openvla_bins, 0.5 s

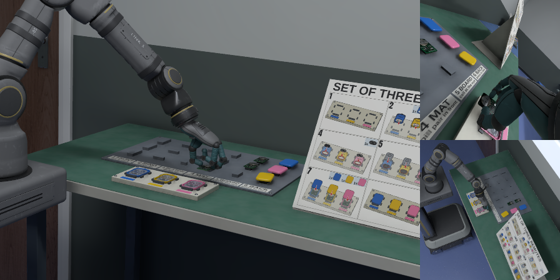R -7 66 1594, -3 94 33, 87 18 -46, 13, tips 14 21 91, 15 56 92, 6 37 55. Base. Camera 503, 6 -97 -25

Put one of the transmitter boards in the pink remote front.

117 138 119 120 127 131 0 128 128 128 128 128 128 128 128 128 128 128 128
